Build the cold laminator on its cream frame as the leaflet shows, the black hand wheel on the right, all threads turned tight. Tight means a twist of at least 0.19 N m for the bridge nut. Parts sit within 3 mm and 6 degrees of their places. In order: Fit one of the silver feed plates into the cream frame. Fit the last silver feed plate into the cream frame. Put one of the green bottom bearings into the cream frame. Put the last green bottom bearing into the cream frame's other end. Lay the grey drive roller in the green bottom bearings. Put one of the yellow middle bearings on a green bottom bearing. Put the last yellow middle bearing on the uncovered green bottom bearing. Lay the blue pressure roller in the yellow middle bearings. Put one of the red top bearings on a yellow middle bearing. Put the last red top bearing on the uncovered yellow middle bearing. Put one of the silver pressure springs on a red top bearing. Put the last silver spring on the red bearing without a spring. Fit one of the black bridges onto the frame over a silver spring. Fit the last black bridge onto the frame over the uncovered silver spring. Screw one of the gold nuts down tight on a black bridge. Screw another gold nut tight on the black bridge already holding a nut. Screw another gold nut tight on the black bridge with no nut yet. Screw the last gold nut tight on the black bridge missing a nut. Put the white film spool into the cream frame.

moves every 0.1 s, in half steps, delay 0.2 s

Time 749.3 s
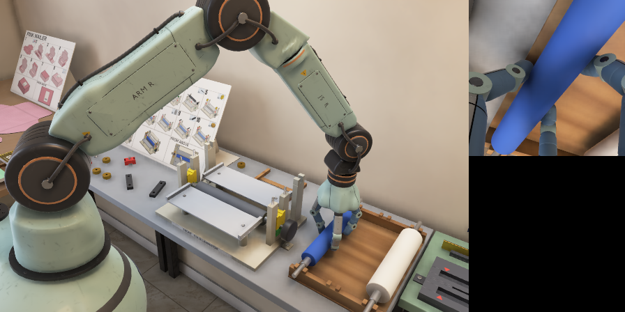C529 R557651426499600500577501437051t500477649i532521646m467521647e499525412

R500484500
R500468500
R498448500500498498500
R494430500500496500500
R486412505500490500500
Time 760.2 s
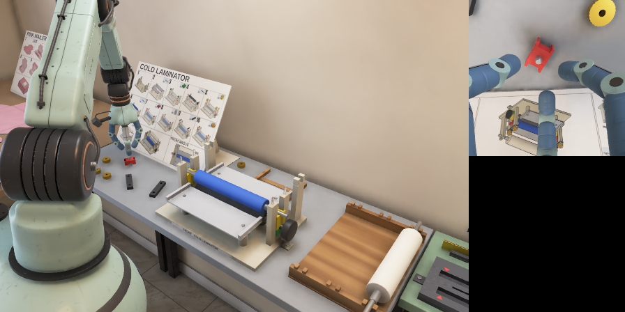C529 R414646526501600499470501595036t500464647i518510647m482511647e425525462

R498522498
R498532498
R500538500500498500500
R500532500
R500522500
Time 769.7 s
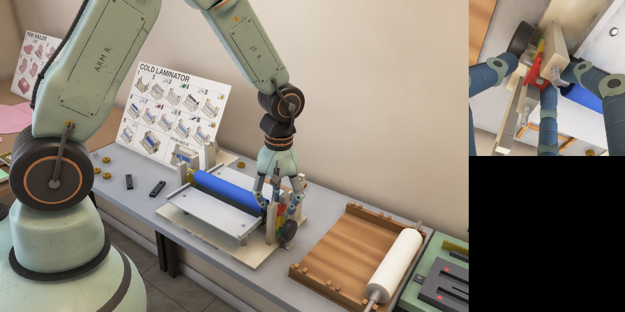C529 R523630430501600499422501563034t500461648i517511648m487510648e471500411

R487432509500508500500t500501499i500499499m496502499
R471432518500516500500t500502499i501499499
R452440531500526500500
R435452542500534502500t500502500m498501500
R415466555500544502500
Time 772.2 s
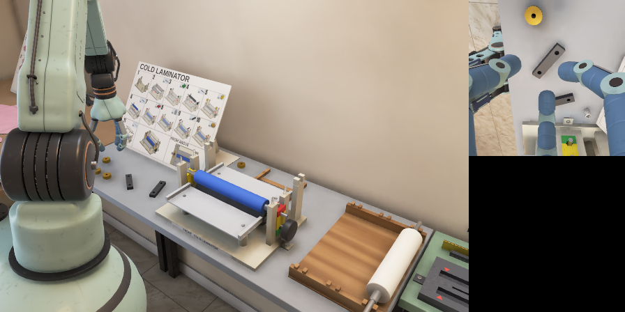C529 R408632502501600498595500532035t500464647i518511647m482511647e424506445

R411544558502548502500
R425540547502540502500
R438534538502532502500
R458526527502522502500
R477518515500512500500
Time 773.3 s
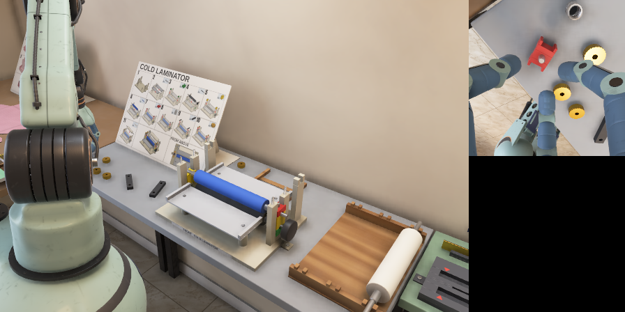C529 R383646518500600499599499485035t500464647i518511647m482511647e408524460

R504534504
R502538504502500502500
R502534502
R502524500
R500514500
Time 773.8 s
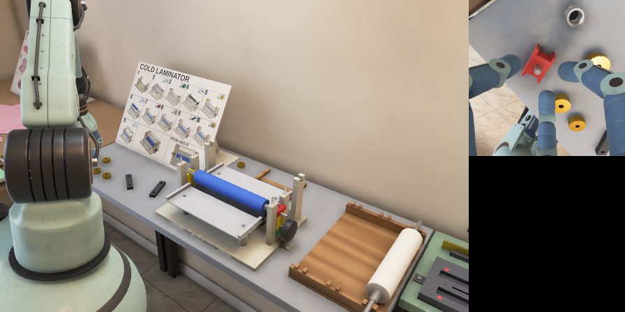C529 R383653518500600500599500485035t500464647i518511647m482511647e408529463

hold
hold
hold
Rt500506501i496498501m504498501
hold
Rt500507500
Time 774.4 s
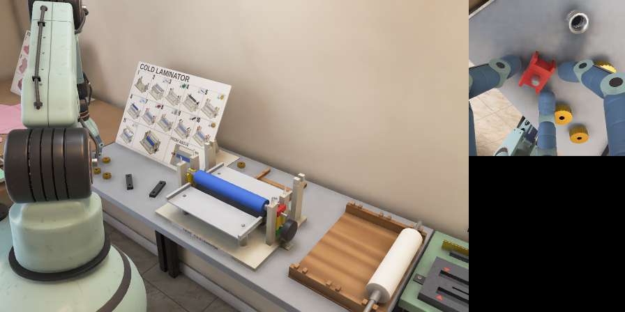C529 R383656518499600500599501485034t500466647i517510647m482510647e408530464

Rt500508500i495497499m504497500
Rt500509499i495497499m505497499
Rt500509499m505497499
Rt500511497i494495497m506496497
Rt500512496i493493496m506494497
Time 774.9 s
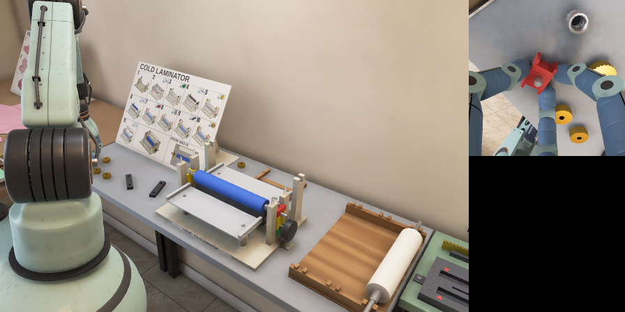C529 R383655518499600500599501485021t500475648i513509648m487509648e408530464

Rt500514494i494492496m506492496
Rt500514494i495490496m505491496
Rt500514494m505490496
Rt500515494
R500498500
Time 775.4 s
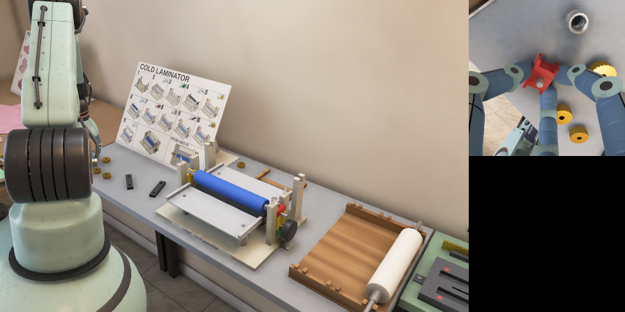C529 R383655518499600500599500485019t500477648i512509648m488509648e408530464

R500488500
R504474498
R514458493500502500500
R527446484500504500500
R549438475500508500500
R568434466498512500500
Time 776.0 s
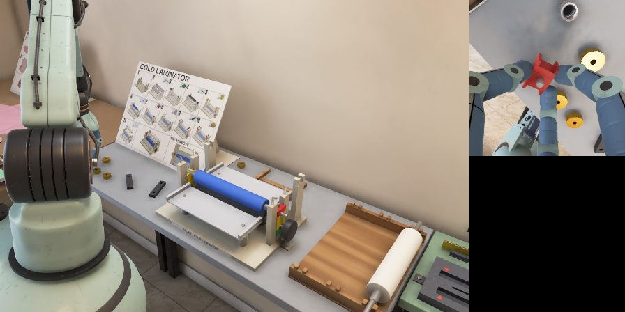C529 R386647517499600500599501484019t500477648i512509648m488509648e411523460

R581436457498514500500
R589442452498516498500
R595446450500518498500
R597450450500518500500
R599454450498518500500
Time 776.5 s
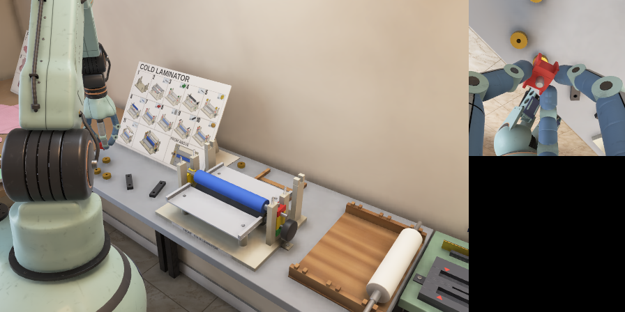C529 R408630505499600500596501470019t500477648i512509648m488509648e424506445

R599458450498518498500
R601460448498518498500
R603464445498518498500
R603470447500518498500
R603474447500518500500
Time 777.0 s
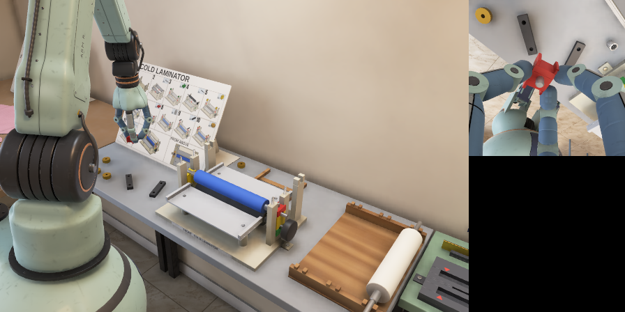C529 R439618490499600500588501453019t500477648i512509648m488509648e436496428

R603480447498518500500
R601488448498518498500
R585500457500516498500
R570512466500512498500
R551524477498508498500
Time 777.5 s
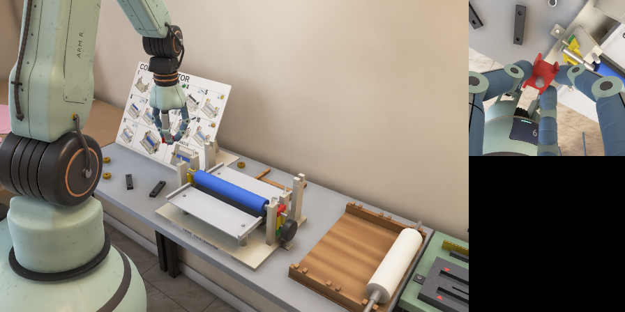C529 R462614477498600501580502440019t500477648i512509648m488509648e443492417

R531532484498506498500
R516532493
R504524498
R500514500
hold
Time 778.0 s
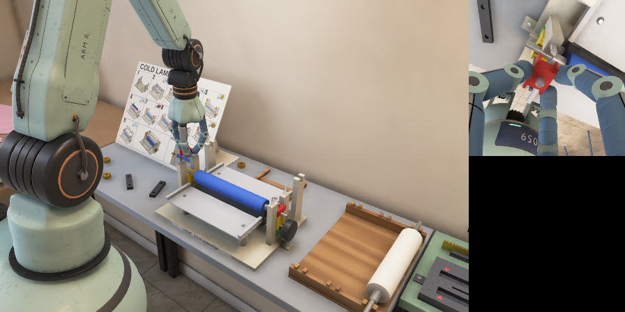C529 R470622473499600500577501437019t500477648i512509648m488509648e447494420

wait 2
R500502500
R500508500
R500510500500502498500
R500510500
R500508500
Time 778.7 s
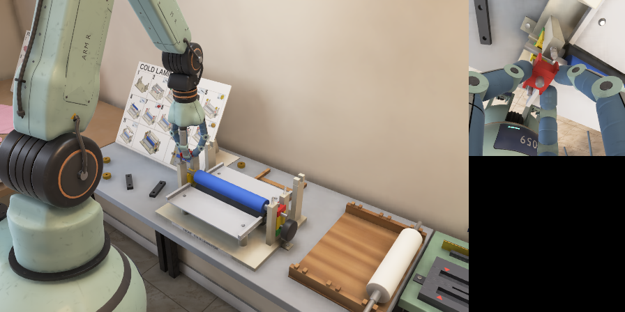C529 R470623473500600500577500437019t500477648i512509648m488509648e447494422

R500508500
R500508500
hold
hold
hold
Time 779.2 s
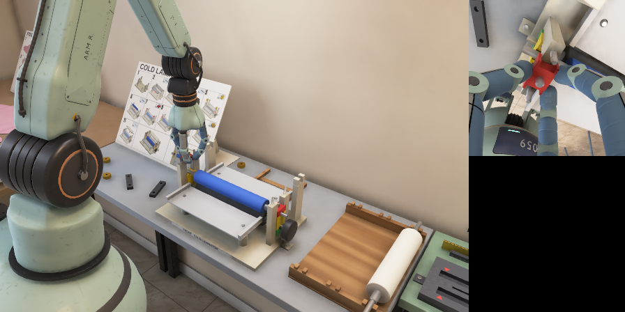C529 R470625473500600500577500436019t500477648i512509648m488509648e448495423

R500508500
R500518500
R500526500
R498530500
R498524500
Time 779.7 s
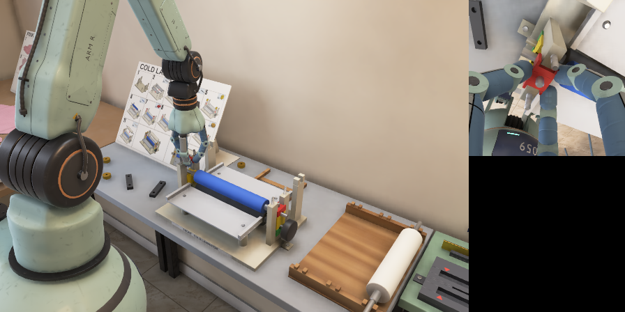C529 R470629473500600500577500436019t500477648i512509648m488509648e449497425

R500516500
R500510500
hold
hold
Rt500497499i504502500m496502500
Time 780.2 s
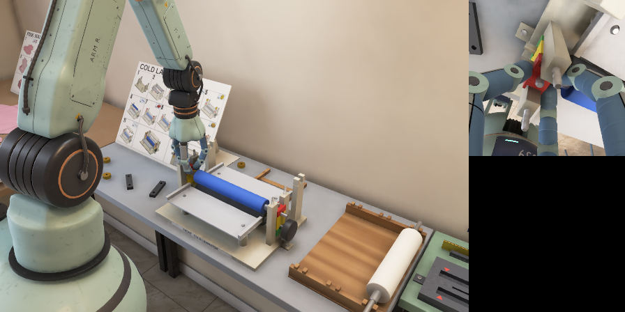C529 R470633473500600500577500436019t500477648i512509648m488509648e450498428

Rt500496499
Rt500496498
Rt500495498i504502500m496502500
Rt500492500i502501500m498501500
Rt500490501i500499500m500499500
Rt500493502i500499500m500499500
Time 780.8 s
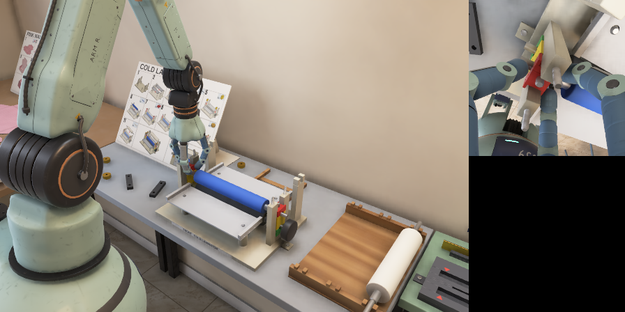C529 R470633473500600500577500436032t500469646i517512648m483512648e450498428

Rt500498500i500499499
Rm499499499
Rt500501500
hold
hold
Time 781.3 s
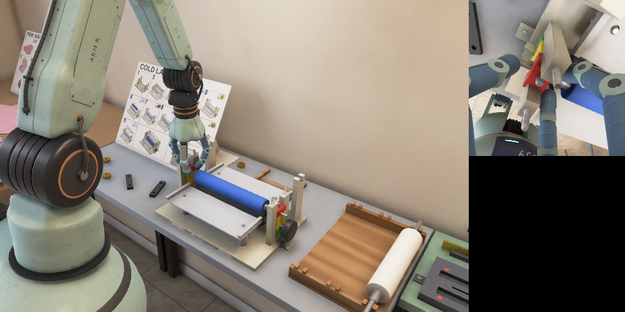C529 R470633473500600500577500436035t500463647i517511647m483511647e450498428

R500486500
R500472500m499499501
R500452500m500499501
R500440502500498502500i501500500m500499500
R498438506500486502500m500500499
